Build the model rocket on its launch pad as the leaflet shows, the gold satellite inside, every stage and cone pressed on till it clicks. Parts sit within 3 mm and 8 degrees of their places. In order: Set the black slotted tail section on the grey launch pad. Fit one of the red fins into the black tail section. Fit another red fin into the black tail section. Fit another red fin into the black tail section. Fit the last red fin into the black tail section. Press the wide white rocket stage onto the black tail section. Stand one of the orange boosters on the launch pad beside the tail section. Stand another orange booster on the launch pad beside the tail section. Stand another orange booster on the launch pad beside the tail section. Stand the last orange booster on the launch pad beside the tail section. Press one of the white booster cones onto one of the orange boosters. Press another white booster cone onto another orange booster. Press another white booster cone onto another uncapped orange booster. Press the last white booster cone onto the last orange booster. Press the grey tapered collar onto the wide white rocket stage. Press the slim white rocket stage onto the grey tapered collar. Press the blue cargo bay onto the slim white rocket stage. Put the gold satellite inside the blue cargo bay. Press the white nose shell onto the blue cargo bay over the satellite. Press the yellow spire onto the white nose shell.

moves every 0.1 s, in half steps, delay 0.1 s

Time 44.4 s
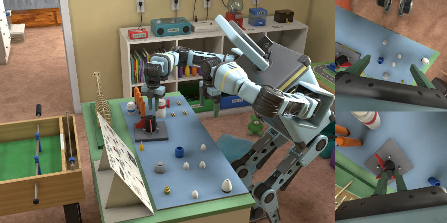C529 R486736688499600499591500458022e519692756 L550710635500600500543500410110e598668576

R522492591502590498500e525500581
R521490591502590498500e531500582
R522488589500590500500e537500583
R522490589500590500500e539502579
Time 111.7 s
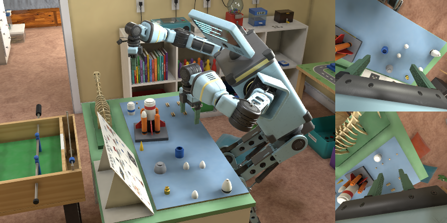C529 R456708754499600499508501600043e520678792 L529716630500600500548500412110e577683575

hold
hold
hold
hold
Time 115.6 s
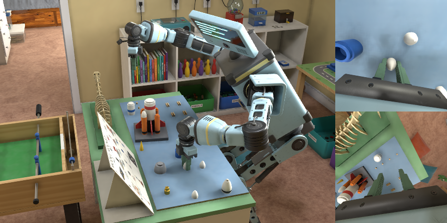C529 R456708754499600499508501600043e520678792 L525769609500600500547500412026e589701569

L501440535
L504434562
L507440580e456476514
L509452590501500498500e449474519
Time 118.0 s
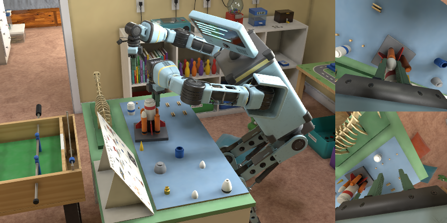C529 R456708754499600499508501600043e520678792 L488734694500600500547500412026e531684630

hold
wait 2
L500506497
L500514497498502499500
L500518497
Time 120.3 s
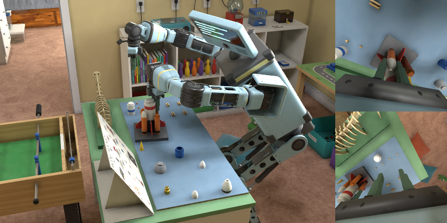C529 R456708754500600499509501600043e520678792 L487740693500600500546500411026e530688630

hold
hold
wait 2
L500506500
L500510500500500500517
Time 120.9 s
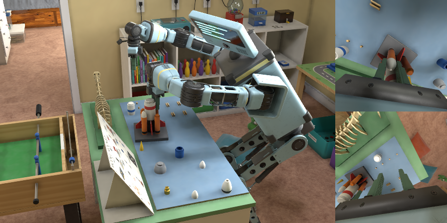C529 R456708754499600499508501600043e520678792 L487738693500600500546500411026e530687630

L500508500
hold
hold
hold
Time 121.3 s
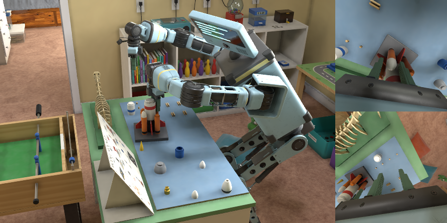C529 R456708754499600499508501600043e520678792 L487740693500600500546500411043e530688630

hold
hold
hold
hold
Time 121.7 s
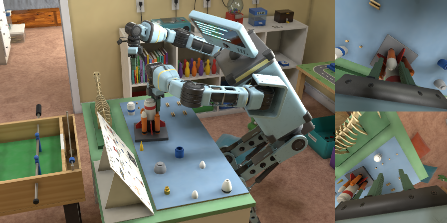C529 R456708754499600499508501600043e520678792 L487740693500600500546500411043e530688630

L500478500e503480500
L500454500
L500438500
L507438492500502500500
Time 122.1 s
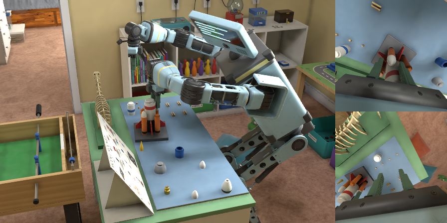C529 R456708754499600499508501600043e520678792 L487733693500600500546500411043e531684630

L530460457500510500500
L552486418500520500500
L561508405500522500500
L560522409498522499500
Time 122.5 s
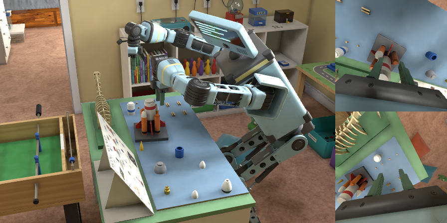C529 R456708754499600499508501600043e520678792 L495726682499600500537500407043e535680620

L558530415500522497500e548518409
L558534415500522497500e553522411
L558534415500520500500e561522415
L557536417500520500500e564522423
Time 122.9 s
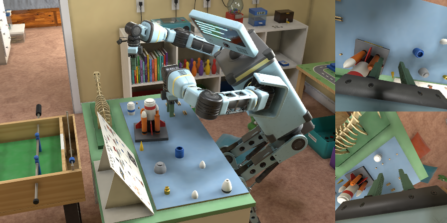C529 R456708754499600499508501600043e520677792 L508733663500600500521500402043e545684600

L555534415500520497500
L555532415500520497500
L557532417498520499500
L557532417498520499500
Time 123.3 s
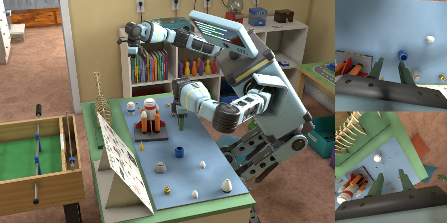C529 R456708754499600499508501600043e520678792 L521740645500600500506500400043e561690583

L555532415500520500500
L557534417500520500500
L555534418498520499500
L554536420500520497500
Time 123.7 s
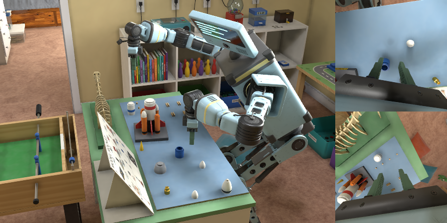C529 R456708754499600499508501600043e520678792 L533748626500600500491500400043e583696571

L546538429501518498500
L537540445500514500500
L523536467498508499500
L510528485
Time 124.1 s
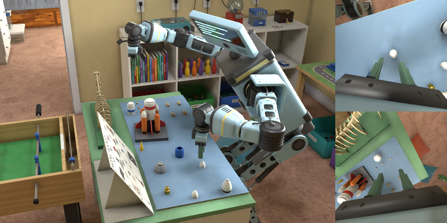C529 R457708754499600499508501600043e520678792 L543756613500600501479501402043e603700567

L502516494
hold
hold
hold
hold
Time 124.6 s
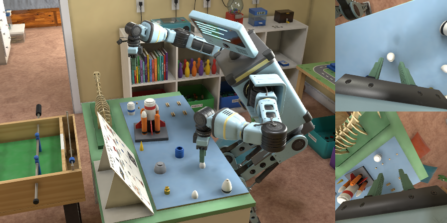C529 R456708754499600499508501600043e520678792 L544759612501600500478500402043e605701566

L500514500
L500530500499502502500
L500540500
L500540500
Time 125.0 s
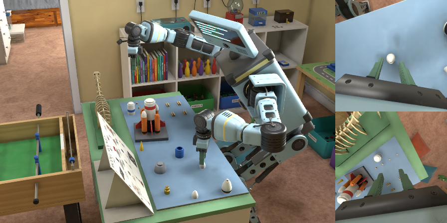C529 R456708754499600499508501600043e520678792 L544763612500600499478500403043e605701567

L500532500
L502522501
L500512500
hold
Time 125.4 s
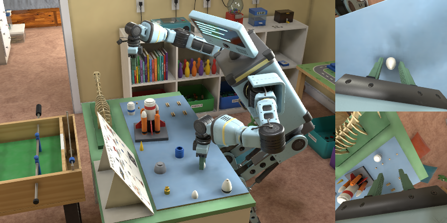C529 R456708754499600499508501600043e520678792 L544769612500600499478500403043e604702567

hold
L500500500502500501460
L500500500502500501460
L500500500500500500466
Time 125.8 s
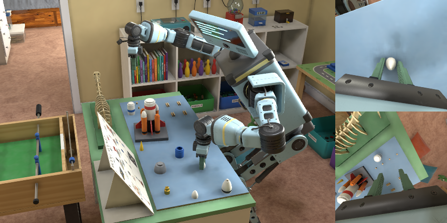C529 R456708754499600499508501600043e520678792 L544770612500600500478500403027e604702567

hold
L500500500
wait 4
L496478505
L488456514
